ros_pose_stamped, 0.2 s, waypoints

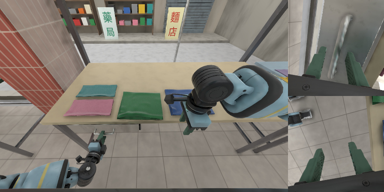R 384 -161 961, 0 0 -100, 100 -1 0, 46. L 453 255 710, 95 2 -31, 31 1 95, 36. Base. Head 0 45. Camera 194 0 1317, 71 0 -71, 0 -100 0
right_pose: {position: {x: 0.3842, y: -0.1609, z: 0.9614}, orientation: {x: 0.710, y: 0.704, z: 0.002, w: 0.001}}
right_gripper: {position: 0.0456}
left_pose: {position: {x: 0.4526, y: 0.2549, z: 0.7099}, orientation: {x: 0.567, y: 0.578, z: 0.418, w: 0.412}}
left_gripper: {position: 0.0363}
base: {forward: 0.0000, left: 0.0000, turn_left: 0.000}
head: {pan: -0.001, tilt: 0.785}

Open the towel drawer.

right_pose: {position: {x: 0.3842, y: -0.1608, z: 0.9615}, orientation: {x: 0.710, y: 0.704, z: 0.002, w: 0.001}}
left_pose: {position: {x: 0.4666, y: 0.2549, z: 0.7049}, orientation: {x: 0.568, y: 0.578, z: 0.417, w: 0.411}}
head: {pan: -0.003, tilt: 0.785}
